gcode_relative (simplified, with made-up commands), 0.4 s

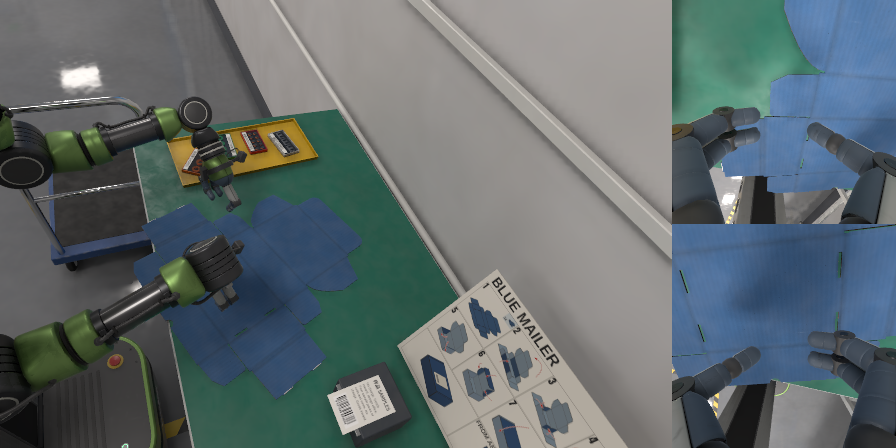R 465 -51 77, 13 5 -99, 34 -94 0, 46, tips 0 -32 130, 12 31 131, -12 31 131. L 539 194 70, 4 -12 -99, 33 -93 12, 46, tips 0 32 130, 12 -31 131, -12 -31 131. Base. Camera 403 -536 913, 36 53 -76, 91 -38 16

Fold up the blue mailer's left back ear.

T1 G91 G1 X0.0 Y-0.3 Z-19.6
T2 G91 G1 X0.1 Y-0.3 Z-19.1 A0.0 B0.0 C0.0 S46.4
